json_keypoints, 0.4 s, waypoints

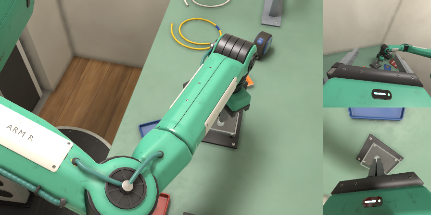R 600 -14 866, 0 1 -100, -61 80 0, 2. L 515 358 1201, 52 -85 -7, -83 -52 18, 110. Camera 539 -558 1602, -10 60 -80, 99 14 -2
{"right": {"points": [599.4, -14.8, 985.8, 606.6, -22.8, 865.8, 593.4, -5.5, 865.8]}, "left": {"points": [452.0, 459.7, 1209.2, 460.4, 323.6, 1212.5, 568.6, 391.8, 1189.1]}}

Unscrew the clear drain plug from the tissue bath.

{"right": {"points": [599.6, -16.0, 985.3, 609.3, -15.7, 865.2, 589.4, -14.8, 865.3]}, "left": {"points": [451.5, 459.9, 1209.8, 460.1, 323.7, 1213.0, 568.3, 392.0, 1189.9]}}
